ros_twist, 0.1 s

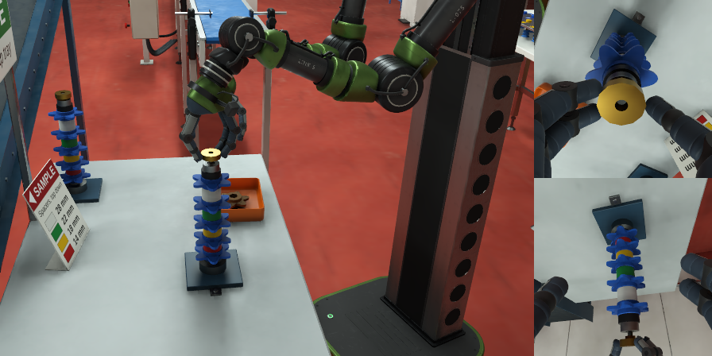R 585 -65 257, 26 51 -82, -89 45 0, 94, tips 0 -56 145, 12 55 146, -12 55 146. L 670 96 295, 0 0 -100, 100 9 0, 36, tips 0 28 145, 12 -26 146, -12 -25 146. Base. Camera 1108 1103 809, -44 -77 -46, -88 48 3

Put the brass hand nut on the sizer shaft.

right_twist: {linear: {x: 0.000, y: 0.000, z: 0.000}, angular: {x: 0.00, y: 0.00, z: 0.00}}
right_gripper: {position: 0.094}
right_thumb: {thumb_x: 0.000, thumb_y: 0.000, thumb_z: 0.000}
right_index: {index_x: 0.000, index_y: 0.000, index_z: 0.000}
right_middle: {middle_x: 0.000, middle_y: 0.000, middle_z: 0.000}
left_twist: {linear: {x: 0.000, y: 0.000, z: 0.000}, angular: {x: 0.00, y: 0.00, z: 0.00}}
left_gripper: {position: 0.055}
left_thumb: {thumb_x: 0.000, thumb_y: 0.074, thumb_z: 0.000}
left_index: {index_x: 0.000, index_y: -0.071, index_z: 0.000}
left_middle: {middle_x: 0.000, middle_y: -0.076, middle_z: 0.000}
cmd_vel: {linear: {x: 0.000, y: 0.000}, angular: {z: 0.00}}
